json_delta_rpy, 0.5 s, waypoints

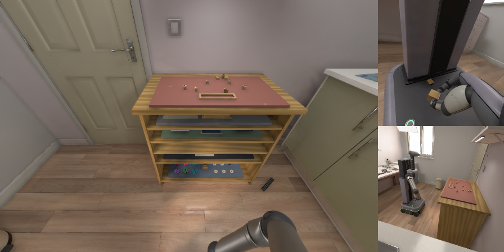R 71 -94 327, -46 -32 -83, -57 82 0, 5, tips 13 26 104, 13 51 105, 6 38 54, -8 35 48. Base. Head 0 40. Camera 135 -1 1208, 77 0 -64, 0 -100 0

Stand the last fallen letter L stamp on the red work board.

{"arm": {"position": {"x": 76.4, "y": -39.6, "z": 23.9}, "rotation": {"roll": 4.2, "pitch": -7.1, "yaw": -1.8}, "grip": 0.00, "thumb": {"thumb_x": 2.0, "thumb_y": 6.0, "thumb_z": -1.0}, "index": {"index_x": 0.8, "index_y": -5.6, "index_z": -1.5}, "middle": {"middle_x": 0.0, "middle_y": 0.0, "middle_z": -0.1}, "ring": {"ring_x": 0.0, "ring_y": 1.0, "ring_z": 0.0}}, "base": {"forward": 0.1, "left": 0.1, "turn_left": 0.0}, "head": {"pan": 0.1, "tilt": 0.0}}
